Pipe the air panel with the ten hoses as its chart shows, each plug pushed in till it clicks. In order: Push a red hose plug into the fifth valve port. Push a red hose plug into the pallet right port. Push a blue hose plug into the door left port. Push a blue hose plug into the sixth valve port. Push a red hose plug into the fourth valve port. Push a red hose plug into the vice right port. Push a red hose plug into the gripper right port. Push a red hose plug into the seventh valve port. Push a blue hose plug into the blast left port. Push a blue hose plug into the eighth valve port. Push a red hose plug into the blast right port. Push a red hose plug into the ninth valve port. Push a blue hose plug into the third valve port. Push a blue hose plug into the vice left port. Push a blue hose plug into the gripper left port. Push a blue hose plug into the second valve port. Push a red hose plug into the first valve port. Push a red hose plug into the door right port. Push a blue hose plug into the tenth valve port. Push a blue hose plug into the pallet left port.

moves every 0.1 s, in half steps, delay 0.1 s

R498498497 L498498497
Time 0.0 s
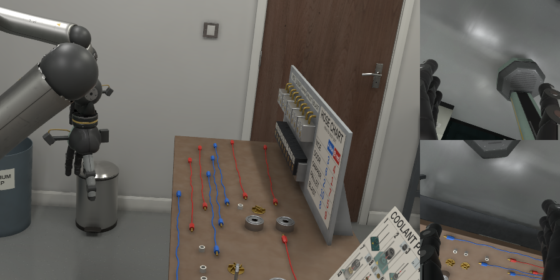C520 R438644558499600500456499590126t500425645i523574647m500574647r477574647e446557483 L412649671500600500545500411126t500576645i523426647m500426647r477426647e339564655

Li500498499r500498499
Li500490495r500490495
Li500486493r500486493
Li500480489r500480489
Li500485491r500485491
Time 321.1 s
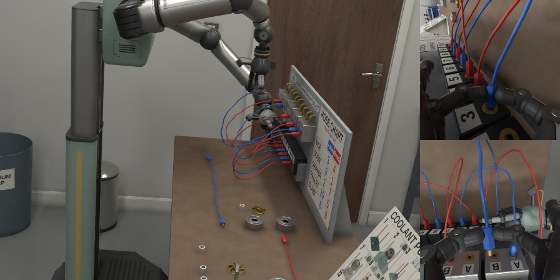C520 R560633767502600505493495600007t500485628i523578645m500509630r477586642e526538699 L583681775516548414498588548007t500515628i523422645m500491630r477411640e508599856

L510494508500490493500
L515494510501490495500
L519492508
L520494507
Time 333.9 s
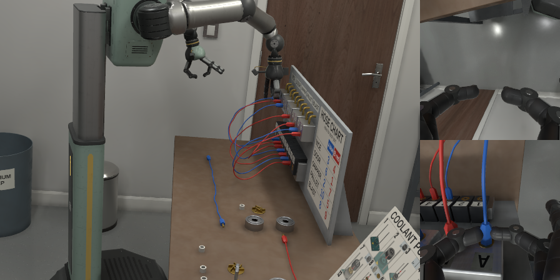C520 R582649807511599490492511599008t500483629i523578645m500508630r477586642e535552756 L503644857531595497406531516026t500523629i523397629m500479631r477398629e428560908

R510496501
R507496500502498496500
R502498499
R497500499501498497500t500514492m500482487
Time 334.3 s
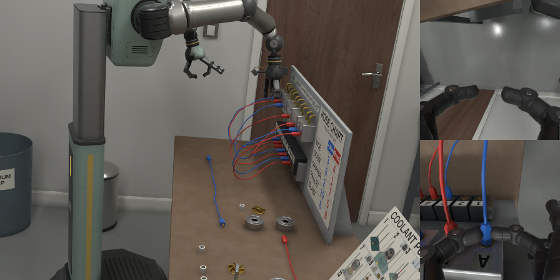C520 R582649807513599491492511599008t500483629i523578645m500508630r477586642e536551754 L503644857531595497406531516026t500523629i523397629m500479631r477398629e428560908

R496500500501498497500t500505497m500493496r500501500
R496498500t500499500m500499500
R496494500m500501500
R493490500500500500500t500499500e494490506
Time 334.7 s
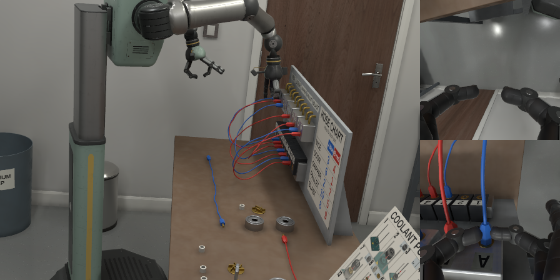C520 R582648807514599491491510599009t500481630i523578645m500508630r477587641e536550753 L503644857531595497406531516026t500523629i523397629m500479631r477398629e428560908

R486474499m500502500r500498501
R474456499t500500499i500502499m500502500r500499501
R453446495t500497499i500509495m500508500r500506496
R436446487502502499500t500494499i500514492m500511500r500511492
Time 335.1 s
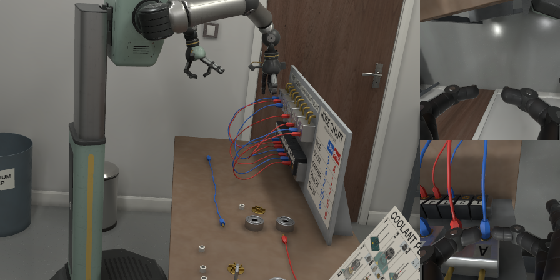C520 R576641808514599491491510599013t500480629i523580644m500511630r477588641e536543750 L503644858531595497406531516026t500523629i523397629m500479631r477398629e427560908

R436458463504508500500t500495500i500516490r500507495
R445476435507516500500t500498500i500513491r500512491
R459494404512524500500t500501500i500511492e531484388
R470506380513528499500t500501500i500508494r500507494e530494366
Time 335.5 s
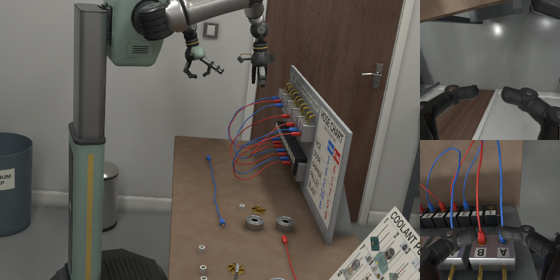C520 R565635795515599495503505600026t500476629i523597633m500520630r477597634e541536731 L502644858531595496406531516026t500523629i523397629m500479631r477398630e428560908

R474512371514530501500i500505496e521504355
R475512373514530501500r500504496
R474510374516530500500i500501499r500504496
R473510376516530500500
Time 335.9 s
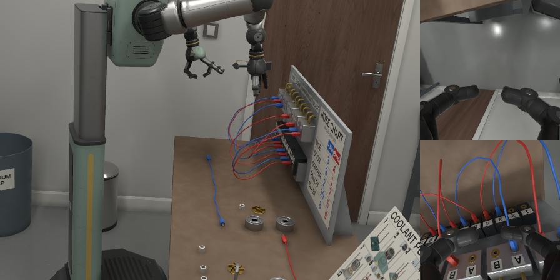C520 R560637768515599503526493596026t500477629i523602630m500520630r477598633e543538697 L503644857531595497406531516026t500523629i523397629m500479631r477398629e427560908

R475512375514530501500e467526354
R474514374513530499500r500506494e451530355
R474512374513530499500e434542353
R476512377514530501500e416550359
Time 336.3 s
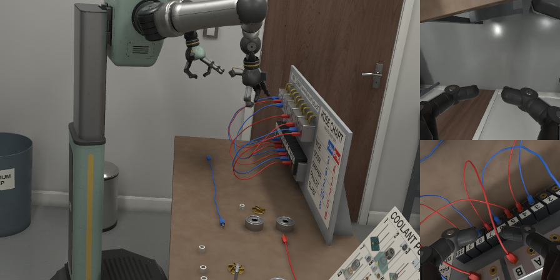C520 R554640740518598511547482586026t500477629i523602629m500520630r477599633e532546663 L503644857531595497406531516026t500523629i523397629m500479631r477398629e427560908

R477510379513530499500r500504496
R476512382513528499500
R476512386513528499500
R480510396513526499500
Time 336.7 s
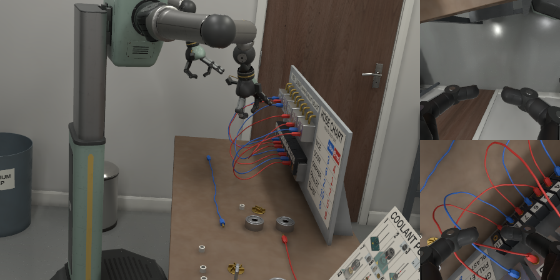C520 R550643713522596517564473571026t500477629i523602629m500520630r477599633e505563635 L503644857531595497406531516026t500523629i523397629m500479631r477398629e427560908

R484506423509520499500
R488504453504512500500r500504496
R495502480502506499500
hold
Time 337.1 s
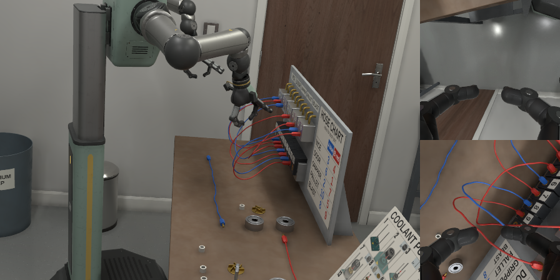C520 R547644701524595520571468563026t500477629i523602629m500520630r477598633e488573628 L503644857531595497406531516026t500523629i523397629m500479631r477398629e428560908

Rr500504496
R497498499
hold
B497495497
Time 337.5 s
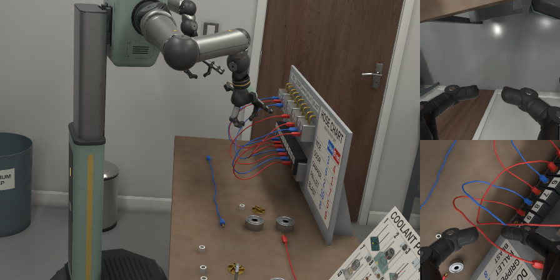C520 R548644701524595520571469563026t500477629i523602629m500520630r477598633e488573628 L503644857531595497406531516026t500523629i523397629m500479631r477398629e428560908

Rr500504496 B491487490
B484477482
B477468475
B471461469
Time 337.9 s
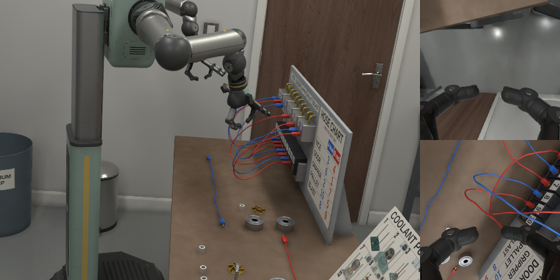C520 R542644686525595518574469559026t500477629i523602629m500520630r477598633e477573614 L505644844531595495407531520026t500523629i523397629m500479631r477398629e432560896

Rr500504496 B467455463
R496498498500500500500 B464451460
B462449459
B462449458
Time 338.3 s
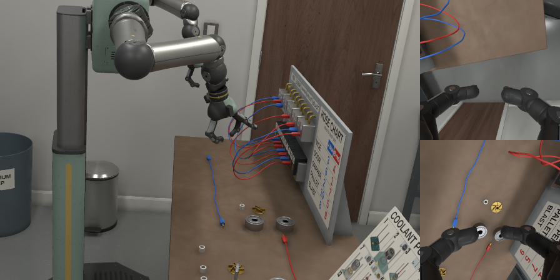C520 R524644646527595515581469550026t500477629i523602629m500520630r477597634e453573584 L506644807530595492410531531026t500523629i523397629m500479631r477398629e440560870

Rr500504496 B463451459
B466455463
B470459467
B476467473
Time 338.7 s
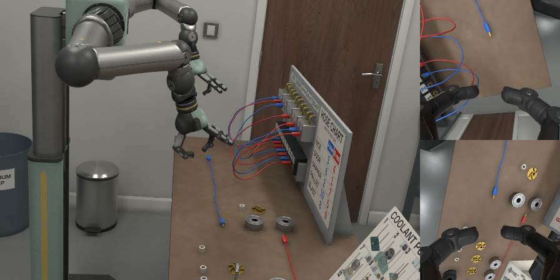C520 R503644610529595512586469540026t500477629i523602629m500520630r477597634e425573558 L503643772529595489415531542026t500523629i523397629m500479631r477398629e446560843

Rr500504497 B482475479
B489484487
hold
R501498506r500504496
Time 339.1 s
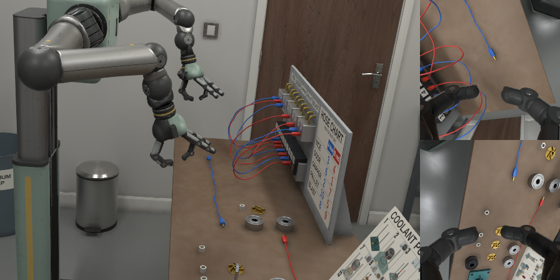C520 R494644598529595511588469536026t500477629i523602629m500520630r477599632e415572549 L501643760528595487416531545026t500523629i523397629m500479631r477398629e447560833

hold
Rr500504497
Rr500502498
Rr500504497
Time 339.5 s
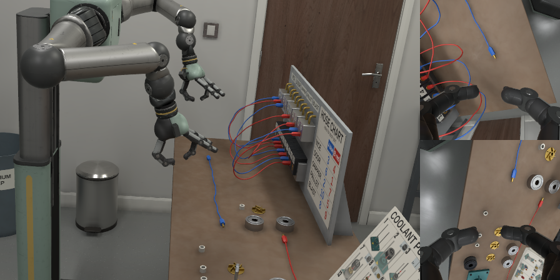C520 R495644600529595510588469537026t500477629i523602629m500520630r477601631e415573549 L502644762528595487416531545026t500523629i523397629m500479631r477398629e447560833

hold
Rr500501499
hold
Rr500501499
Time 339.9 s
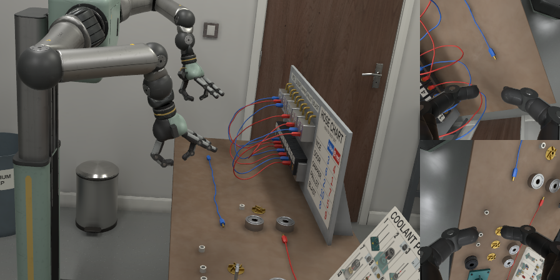C520 R494644599529595511588469537026t500477629i523602629m500520630r477601631e415573549 L502644761528595487416531545026t500523629i523397629m500479631r477398629e447560833

hold
R499504505499502503500 L496502498501498502500
R504512514498506508500 L496510498502492508500
R514530531495512519500 L499526494504484519500
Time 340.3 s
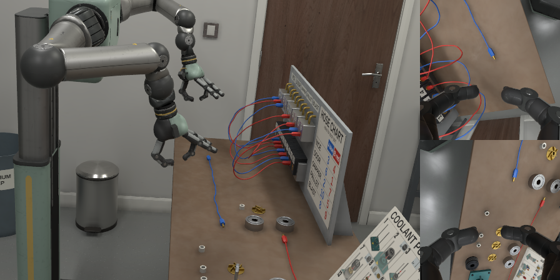C520 R495645601527596510589472535026t500477629i523602629m500520630r477601631e419570549 L502645761526596488414529543026t500523629i523397629m500479631r477398629e450560832

R521548548492518530500e658436522 L502542492505478527500
R528556558492522537500e678450548 L504550491507472531500
R529562564491524540500 L499552491508470533500
R527562565491524540500 L496554489507468535500
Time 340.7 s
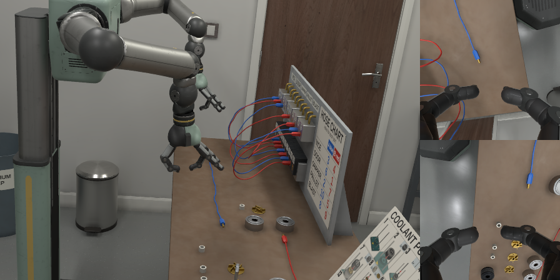C520 R501658612501600501598499521026t500477629i523602629m500520630r477601631e456559559 L502655759505600496403506525026t500523629i523397629m500479631r477398629e465561822

R528568570491524540500 L492560486507466540500e575506434
R528570570492522537500 L494562485508466537500e570510430
R524570560493518527500 L499562482508470533500
R518564545497510514500 L495564480505478525500
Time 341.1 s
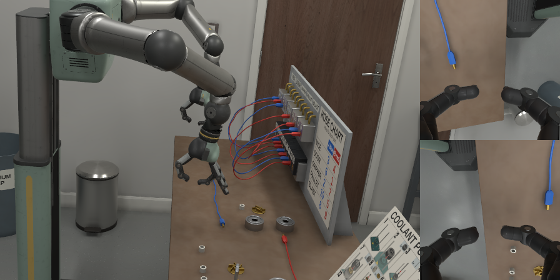C520 R506674627473596497596527503026t500477629i523602629m500520630r477601631e484565582 L501669755477597500403477500026t500523629i523397629m500479631r477398630e480565808

R510554532500504504500 L490562476503488512500
R505538520 L487554475500494504500
R501520509 L490536480
R500506504 L496520489
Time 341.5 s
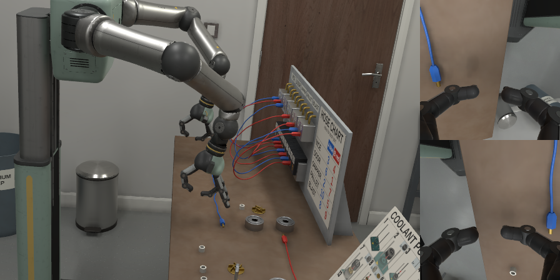C520 R508683632471596498596529501026t500477629i523602629m500520630r477601631e489571589 L500681751470595499405470493026t500523629i523397629m500479631r477398630e484574801

L498508497
hold
hold
hold
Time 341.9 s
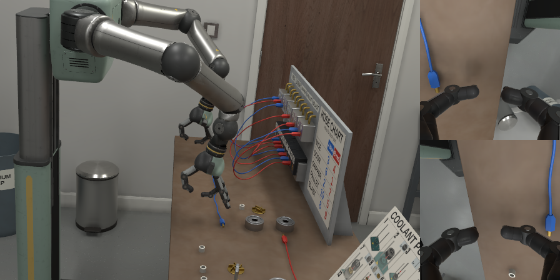C520 R509683633471596498596529502026t500477629i523602629m500520630r477601631e489571589 L500682750471596499405471493026t500523629i523397629m500479631r477398630e484575801

L497498499
hold
hold
L497498502
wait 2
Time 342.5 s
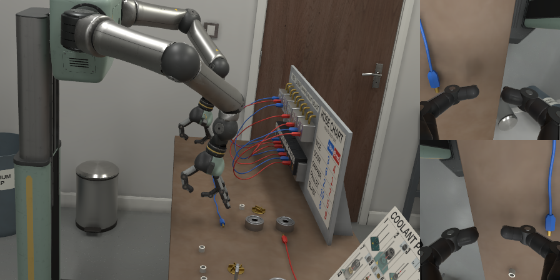C520 R509683632471596498596529502026t500477629i523602629m500520630r477601631e489571589 L500682750471596499405471493026t500523629i523397629m500479631r477398630e484574801

hold
R496504498500498500500 L499502498
R499512494498494501500 L500512496500498500500
R503524489498488501500 L499524491500494500500
R504534484500484500500 L499536487500492500500
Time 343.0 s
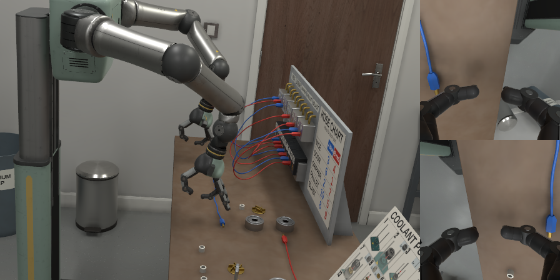C520 R509686631471596496595530506026t500477629i523602629m500520630r477601631e490573590 L500685749471596499405471491026t500523629i523397629m500479631r477398630e485577800

R504538484500484500500 L499538487502492499500
R501534490500490500500 L497534490
R498528497 L498528497
R496518500 L497520499
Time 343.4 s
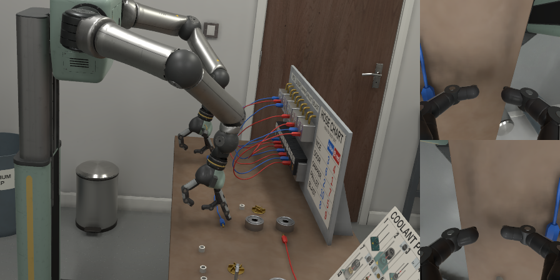C520 R510694629471595494594530514026t500477629i523602629m500520630r477601631e491577593 L500693747471596499405471488026t500523629i523397629m500479631r477398630e486582797

R490512499 L491512501
R478504499 L477504500
R464502498 L462500499
R452500498r500502498 L454498497
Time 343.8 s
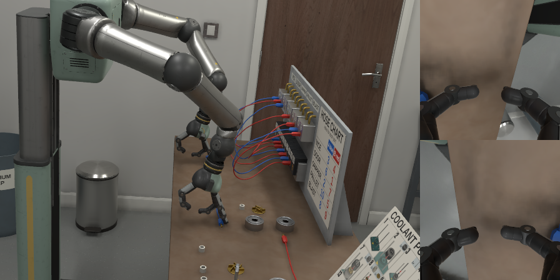C520 R506696628471595494595530514026t500477629i523602629m500520630r477601630e489578591 L496695747471596499405471488026t500523629i523397629m500479631r477398629e484583798

R448500498 L452500498
R448500498 L458500500
R455500499 L470500501
R468500498 L486500499
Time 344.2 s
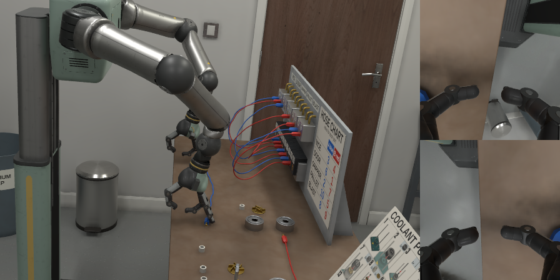C520 R495696628471596494595529513026t500477629i523602629m500520630r477601631e486579585 L487695747471596499405471488026t500523629i523397629m500479631r477398629e482585802

R481500500
L500500500
hold
Rr500503497
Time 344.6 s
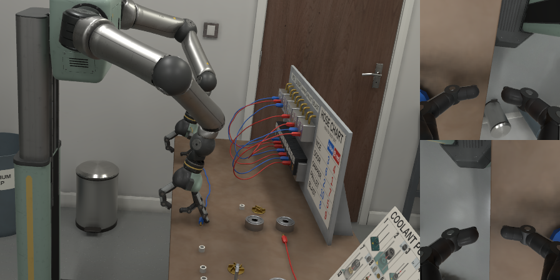C520 R493697628471596494595529513026t500477629i523603629m500520630r477601630e485579584 L487695747471596499405471488026t500523629i523397629m500479631r477398629e482585802

hold
R497496499 L498498501
R498492501r500503497 L498492501
R503484501502500499500 L503482501
R512470500501500495500r500502498 L512470504500500496500
R530468499502500487500 L527470510502498487500
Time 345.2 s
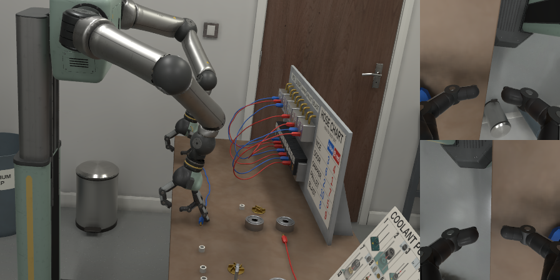C520 R494694628472596494595529514026t500477629i523603629m500520630r477602630e484577583 L488693747472596499405472488026t500523629i523397629m500479631r477398629e481583803

R556482499504500475500 L551484519504498475500
R573500501506500466500 L566500526503500466500
R574508500506500464500e489496486 L570508528504500463500e490492515
R563510497505500469500 L561510524505500469500
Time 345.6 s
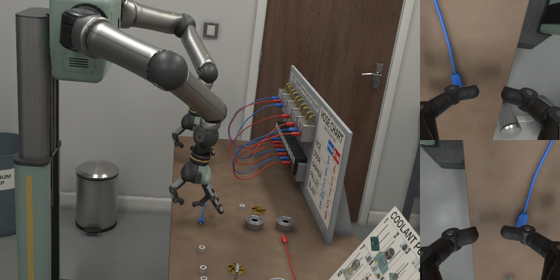C520 R507692628491600497599509514026t500477629i523603629m500520630r477601630e481575579 L500690751491600500401491487026t500523629i523397629m500479631r477398629e479580807

R538506498504500479500 L537506515502500480500
R516502500 L513504506
L501500502500500496500
hold
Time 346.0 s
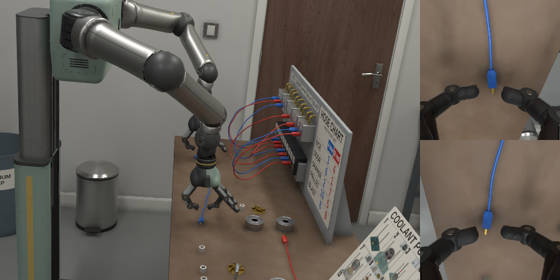C520 R515693627504600499599497514026t500477629i523603629m500520630r477601630e480575578 L508692754503600502401504487026t500523629i523397629m500479631r477398629e478580808

hold
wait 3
R498500501
hold
hold
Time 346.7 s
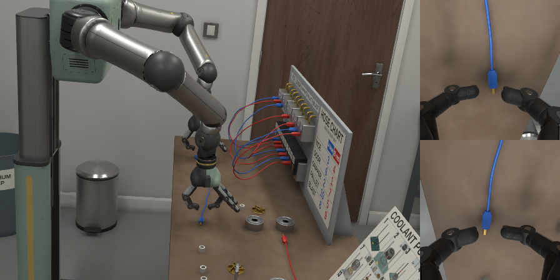C520 R515693627504600499599497514026t500477629i523603629m500520630r477601630e480575578 L508692754504600502401504487026t500523629i523397629m500479631r477398629e478580809

R498498501499500498500
R498504501499504498500 L499506498500496500500
R496514500500510500500 L499516498500490500500
R497524499500518500500 L499524498501484502500
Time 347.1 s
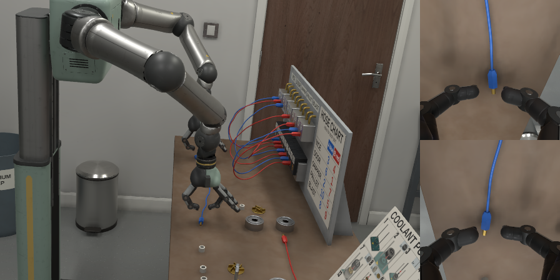C520 R515694628504600499599496512026t500477629i523603629m500520630r477601630e481577578 L508693754504600502401504484026t500523629i523397629m500479631r477398629e478581808

R497530499501524497500 L498530497501480502500
R497530499501520497500 L496530498502484499500
R497526499499514498500 L497526499501490497500
R498522501 L497524499
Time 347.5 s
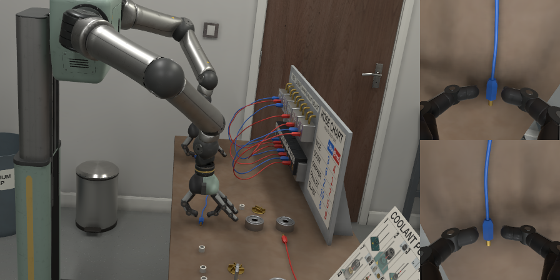C520 R515701627505600498600495497026t500477629i523603629m500520630r477601630e481581580 L508700753503600503404504473026t500523629i523397629m500479631r477398629e479586805

R498520501t500501500r500501499 L497522502500498500500t500499500m500502500
R498514501t500505500m500496500 L497514502t500495500m500505500
Lt500496501m500505500
Rm500496500r500502498 L501506502m500505500
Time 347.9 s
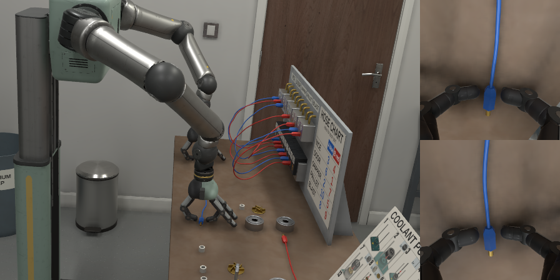C520 R514704627505600498600495496022t500479628i523603629m500519630r477601631e481583581 L507703753503600503404504471021t500521628i523397629m500482630r477398629e479588805

R502504499m500496500 Lt500498501m500505500
Rt500501502m500496501 L501504502t500498501m500505500
Rt500502502m500496501 Lt500498501m500504500
Rm500495500 Lt500501500m500502499
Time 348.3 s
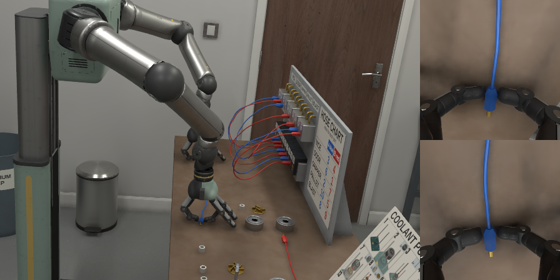C520 R514704627505600498600495496015t500482628i523603629m500514630r477600632e481583581 L508703753503600503404504471013t500518628i523397629m500487630r477398629e479588805

R500502500t500500501m500498499 Lt500494497i500504503m500512493r500502502
Rt500506497i500496503m500488493r500500499 L499502503t500488494i500506505m500521486r500505504
Rt500512493i500494505m500479485r500497502 Lt500485492i500506505m500523483r500508507
Rt500515491i500494505m500476482r500495504 L501502502i500506505m500521485
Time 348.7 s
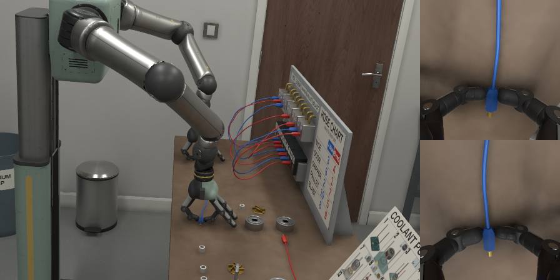C520 R515704627505600498600495496011t500483627i523600631m500511629r477598633e481583581 L508703753503600503404504471009t500517627i523401632m500491628r477401632e479588805

R499502498i500494505m500478484r500495504 Lt500483491i500506505m500521487r500506505
Rt500517491i500494505m500477485r500495503 Li500506505m500521488r500506505
R497504499i500493505m500478487r500495503 Li500507505r500507505
Rt500517490r500495503 L497504502
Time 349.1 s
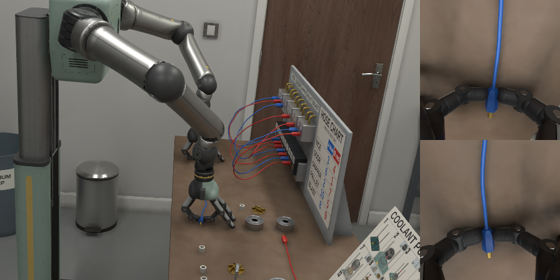C520 R515704627505600498600495496008t500484628i523595636m500509627r477594637e481583581 L508703753504600503404505471008t500516627i523404635m500491628r477405636e479588805

Rt500516490i500493504r500493504
Lt500484490i500507505m500522486
Ri500493504r500493504
L496506500
Lr500506504
Rt500517489i500493504m500478487r500493504
